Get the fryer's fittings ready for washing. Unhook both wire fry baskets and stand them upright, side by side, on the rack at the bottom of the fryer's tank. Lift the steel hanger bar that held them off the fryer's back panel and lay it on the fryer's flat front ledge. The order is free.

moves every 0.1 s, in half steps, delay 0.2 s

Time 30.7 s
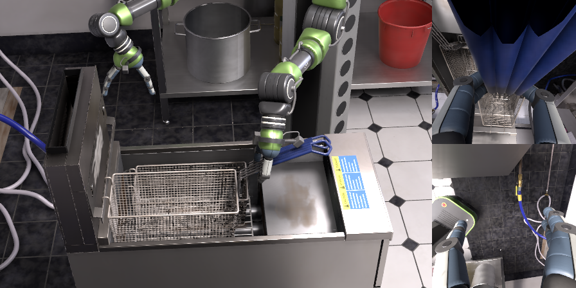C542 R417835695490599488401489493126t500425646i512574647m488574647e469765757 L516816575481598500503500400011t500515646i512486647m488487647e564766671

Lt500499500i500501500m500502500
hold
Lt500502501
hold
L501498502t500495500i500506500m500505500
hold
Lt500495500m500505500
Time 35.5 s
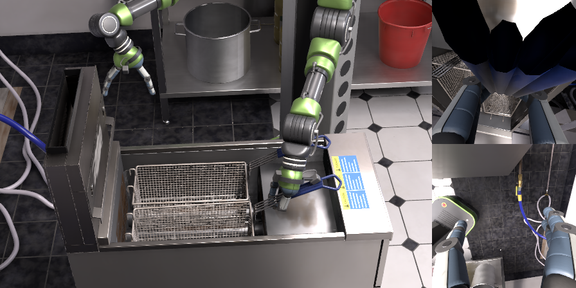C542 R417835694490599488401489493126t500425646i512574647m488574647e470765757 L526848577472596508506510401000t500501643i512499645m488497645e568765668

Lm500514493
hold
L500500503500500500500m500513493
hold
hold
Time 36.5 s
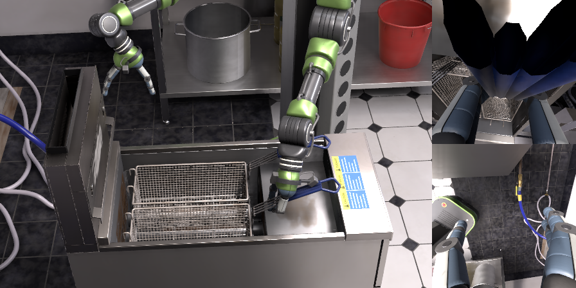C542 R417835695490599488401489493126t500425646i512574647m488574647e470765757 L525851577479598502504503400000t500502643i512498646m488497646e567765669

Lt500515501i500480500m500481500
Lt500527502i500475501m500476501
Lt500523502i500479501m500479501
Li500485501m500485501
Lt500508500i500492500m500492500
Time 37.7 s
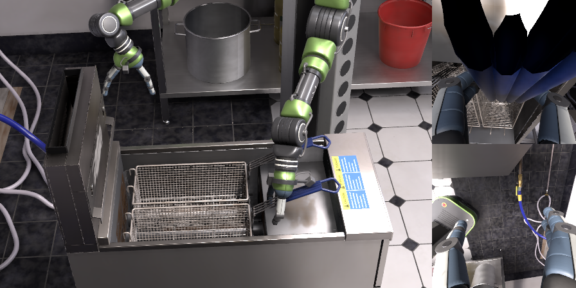C542 R417835695490599488401489493126t500425646i512574647m488574647e470765757 L525852577483598500502501400050t500534645i512467647m488467647e566765669

L501430504500498500500t500496500i500504500m500504500
L498412504503494500500t500488500i500512500m500512500
L492406506507486499500t500495499i500504499m500504499
L479422512518464500500t500498500i500502500m500502500
L467444519531442503500t500498500i500502500m500502500
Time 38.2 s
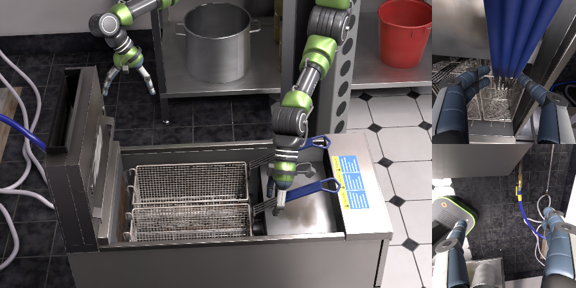C542 R417835695490599488401489493126t500425646i512574647m488574647e470765757 L525840577482598500504501400038t500528645i512473647m488473647e567767673

L456464523539422504500t500490498i500508499m500508499
L453472525544414503500t500498500i500502500m500503500
L452476526544410503500t500499500i500501500m500502500
L452476529544410503500t500492498i500507498m500507498
L452476529542408501500t500499501i500502501m500501501
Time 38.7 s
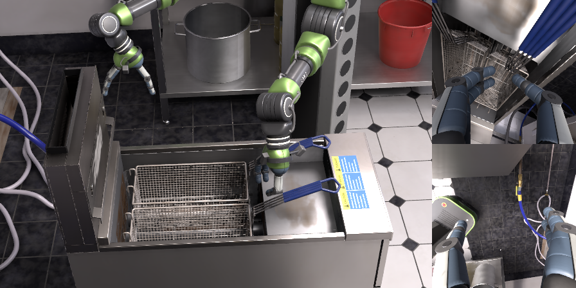C542 R417835695490599488401489493126t500425646i512574647m488574647e469765757 L517830581477596514547524415028t500522644i512478646m488478646e560761664

L453476531541408500500t500496499i500504499m500504499
L451476532541408500500t500504502i500498501m500498501
L451478532541408500500
L451478532543410499500
L451478532543410499500
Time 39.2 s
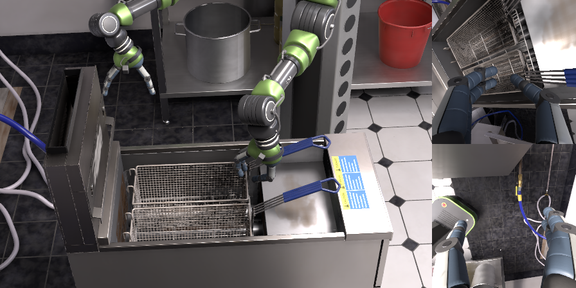C542 R417835695490599488401489493126t500425646i512574647m488574647e470765757 L506826587462590522586543472023t500520645i512480646m488480646e553752654

L450476530544410497500
L450476530546410499500
L449476529547410498500
L449476526547412498500
L445476521549412496500
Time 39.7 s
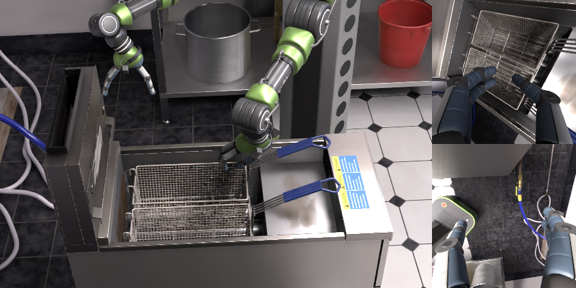C542 R417835695490599488401489493126t500425646i512574647m488574647e470765757 L496822593450584520584541537026t500522646i512479646m488479646e550745649

L444478520550412498500
L443478516550412498500
L443478513550414498500
L444480510552414497500
L442480508553414495500
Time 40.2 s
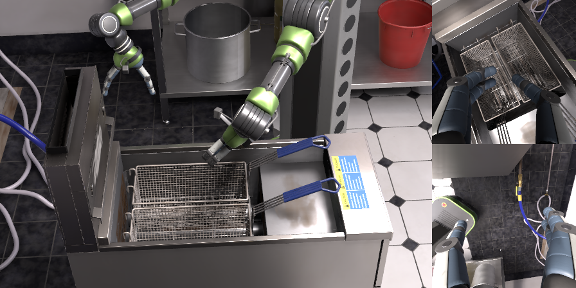C542 R417835695490599488401489493126t500425646i512574647m488574647e470765757 L484817597441579513542516589026t500522646i512479646m488479646e549742646

L441482507554414497500
L440482505556416496500
L441484504557418497500
L441484504559418496500
L441486504559418496500
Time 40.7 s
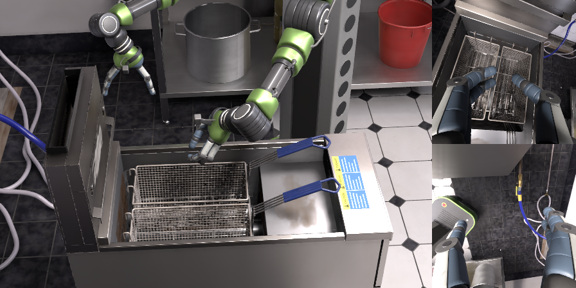C542 R417835695490599488401489493126t500425646i512574647m488574647e470765757 L470813597438578505476475594026t500522646i512479646m488479646e549747651

L439484504560418498500
L437486502560418498500
L437486502558420499500
L443488503551426499500
L450490502544434500500
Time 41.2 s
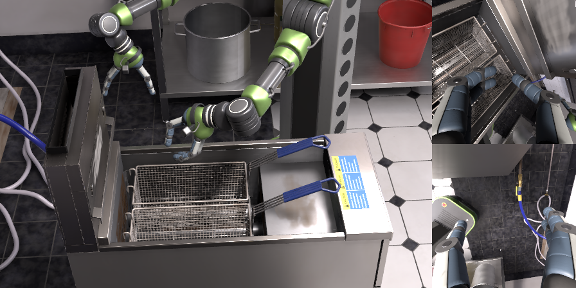C542 R417835695490599488401489493126t500425646i512574647m488574647e470765757 L458811597438579502434447553026t500522646i512479646m488479646e549752657

L463492502533450499500
L473492502521466501500
L488496502510482500500
hold
L501498502
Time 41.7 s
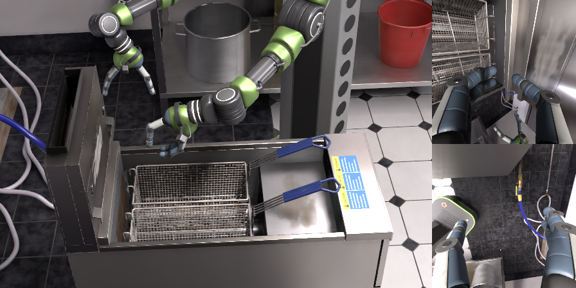C542 R417835695490599488401489493126t500425646i512574647m488574647e470765757 L447809597438579500421438500026t500522646i512479646m488479646e548756664

hold
hold
R501500502
R501502502
R501508502e495506497 Le499506498
R501512502e497512497 Le500516500
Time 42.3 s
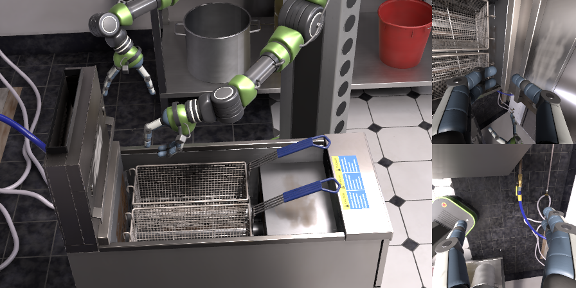C542 R417836695490599488401489493126t500425646i512574647m488574647e470765757 L447809597439579499421439499026t500522646i512479646m488479646e548756665

R501518502e497520497 Le501524502
R501522502e497524497 Le501528502
R501528502e497528497 L501496502e501532502
R501534502e497532497 Le501536502
R501538502e497536497 L503496503e501540502
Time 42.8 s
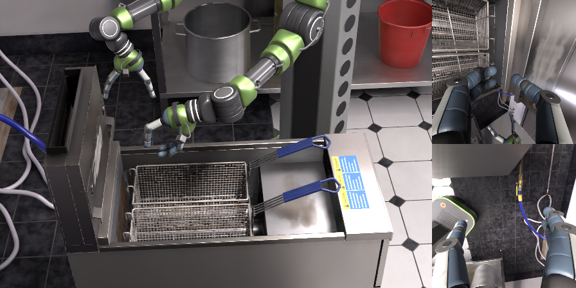C542 R417840695490599488401489493126t500425646i512574647m488574647e470770757 L447809597439579499421439499026t500522646i512479646m488479646e548762665

R501542502e497540497 Le501544502
R501544502e497544497 Le500548500
R501548502e497548497 Le499550498
R501550502e497550497 Le497550497
R501554502e497550497 Le497550497
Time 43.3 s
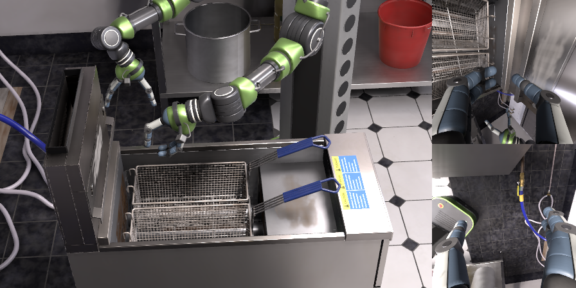C542 R417849695490599488401489493126t500425646i512574647m488574647e469779757 L447809597439579499421439499026t500522646i512479646m488479646e549772666

R501554502e496550495 Le496550495
R501556502e496550495 Le496548495
R501556502e496550495 Le495548494
R501556502e496550495 Le494546492
R501556502e497550497 Le494546492
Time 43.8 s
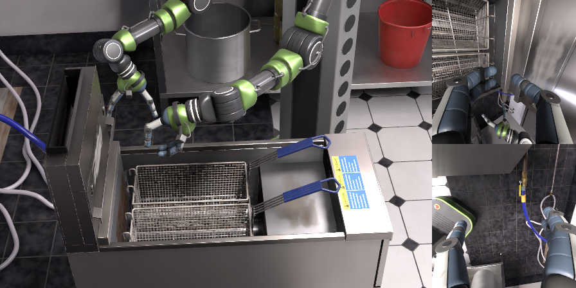C542 R417861695490599488401489493126t500425646i512574647m488574647e469790757 L447809597439579499421439499026t500522646i512479646m488479646e549783666

R501554502e497550497 Le492546491
R501554502e497552497 Le492544491
R501552502e497552497 L501498502e492544491
R501548502e497552497 Le491544489
R501544502e499552498 L501498502e491542489
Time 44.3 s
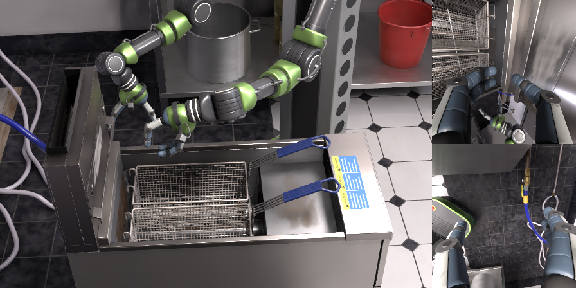C542 R417873695490599488401489493126t500425646i512574647m488574647e469801756 L447809597439579499421439499026t500522646i512479646m488479646e548793665

R501540502e499550498 Le491540489
R501536502e499544498 Le491534489
R501532502e497536497 Le492528491
R503528500e497528497 Le494522492
R503522500e497520497 L501500502
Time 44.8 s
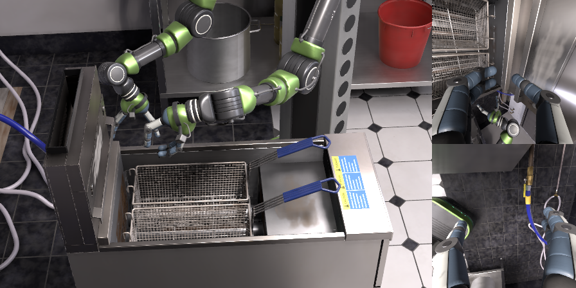C542 R417882695490599488401489493126t500425646i512574647m488574647e469811757 L447809597439579499421439499026t500522646i512479646m488479646e547801663

R503516500e497514497
R501510502e497508497
R501506502
hold
hold
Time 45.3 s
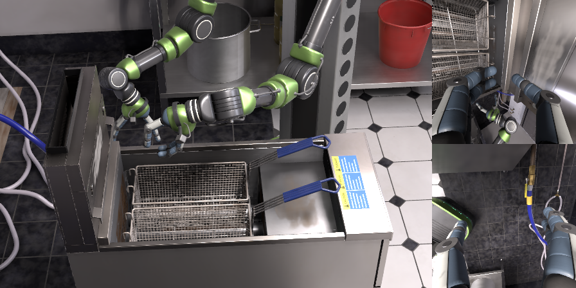C542 R417885695490599488401489493126t500425646i512574647m488574647e470815757 L447809597438579499421438499026t500522646i512479646m488479646e546804662

hold
L491502502
L480504501
L457508501500498500500
L439512501
L423514501
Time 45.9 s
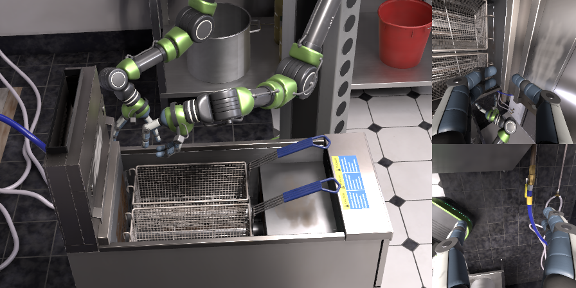C542 R417885695490599488401489493126t500425646i512574647m488574647e469815757 L445810597438579499421438499026t500522646i512479646m488479646e545804662

L418516500
L420516500
L428514500
L444510501
L463506499
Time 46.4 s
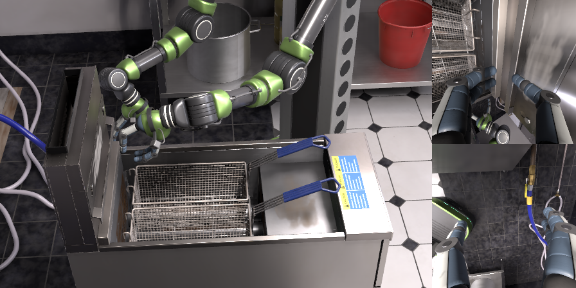C542 R417885695490599488401489493126t500425646i512574647m488574647e469815757 L427814596439579499421439498026t500522646i512479646m488479646e535795659

L482502500
hold
hold
L503498503
hold
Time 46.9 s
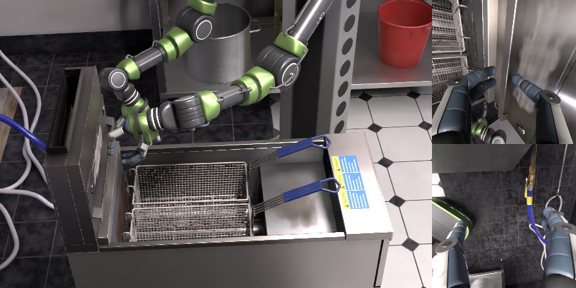C542 R417885695490599488401489493126t500425646i512574647m488574647e470815757 L422814596439579498421439498026t500522646i512479646m488479646e532791658

hold
L497504503
L491510502
L483520501
L476528502
L474534500
L478534502t500495500i500503500m500503500
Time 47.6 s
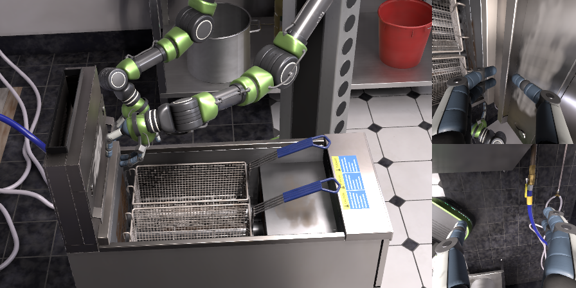C542 R417885695490599488401489493126t500425646i512574647m488574647e469815757 L420818596439579498421439498026t500522646i512479646m488479646e530790658

L487532503i500504500m500504500
L494528502t500495500
L497518503t500500499i500504500m500504500
L498510501t500500499i500504500m500504500
L497498503501500502500i500504500m500504500
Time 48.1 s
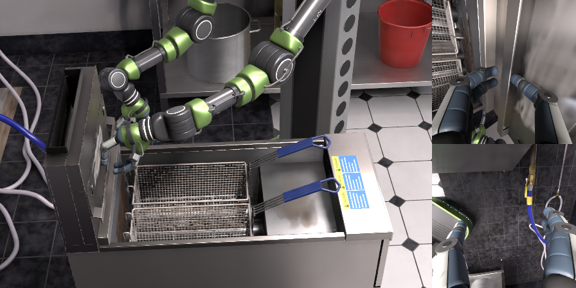C542 R417885695490599488401489493126t500425646i512574647m488574647e470815757 L416824596439579498421439498019t500519646i512483646m488483646e527786657

L497496503i500504500m500504500
L497494503t500501500i500504500m500504500
L497494503i500504500m500504500
L497494503i500504500m500504500
L497494503t500502501i500504500m500504500
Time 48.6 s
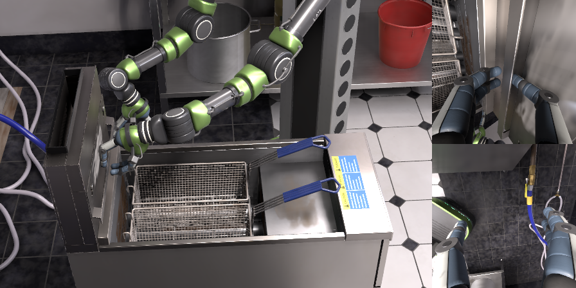C542 R417885695490599488401489493126t500425646i512574647m488574647e470815757 L415825596438579499421438498013t500518645i512488646m488489646e527785657

Li500504500m500504500
Li500499500m500499500
Lt500495498i500506497m500506497
Lt500486494i500512494m500512494
Lt500481491i500517492m500517492
Lt500483492
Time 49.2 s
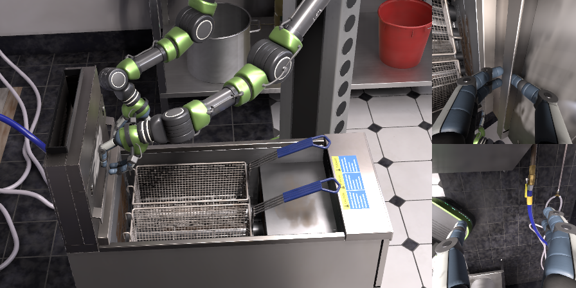C542 R417885695490599488401489493126t500425646i512574647m488574647e469815757 L415824596438579499421438498008t500516644i512491646m488491646e526784656

L503494503500500503500
L503492503499500506500
L503488503499500508500
L503482503
L503476503
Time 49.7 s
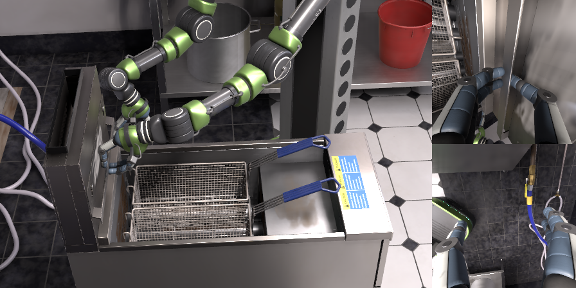C542 R417885695490599488401489493126t500425646i512574647m488574647e470815757 L415825596438578499422438498004t500514643i512492645m488493645e527785657

L505470503498500501500
L505470503500500500500
L505472503500500497500
R503498503 L507478502
L507482502
